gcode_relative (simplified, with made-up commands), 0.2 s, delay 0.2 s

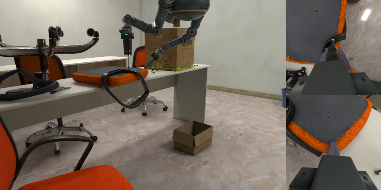R 305 131 832, 46 53 -71, 76 -65 0, 0. L 240 355 962, 0 0 -100, -87 -49 0, 30. Camera -1031 1351 1075, 72 -64 -25, -67 -74 -1

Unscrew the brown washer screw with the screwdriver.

T2 G91 G1 X0.4 Y-1.5 Z0.1 A-0.2 B-0.1 C25.1 S0.3
